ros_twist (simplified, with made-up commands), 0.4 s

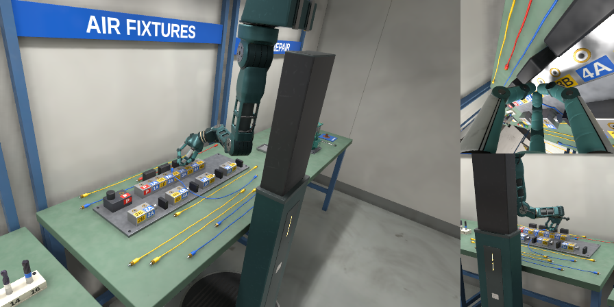R 428 -47 87, 24 51 -82, -94 -8 -33, 4, tips 0 -12 151, 8 5 151, -9 5 151. Base. Camera -421 887 730, 48 -78 -41, -82 -57 12

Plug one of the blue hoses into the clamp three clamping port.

twist: {linear: {x: 0.000, y: 0.000, z: 0.006}, angular: {x: 0.00, y: 0.00, z: 0.00}}
gripper: {position: 0.016}
thumb: {thumb_x: 0.000, thumb_y: -0.013, thumb_z: 0.000}
index: {index_x: 0.011, index_y: 0.007, index_z: -0.001}
middle: {middle_x: -0.011, middle_y: 0.006, middle_z: -0.001}
cmd_vel: {linear: {x: 0.000, y: 0.000}, angular: {z: 0.000}}
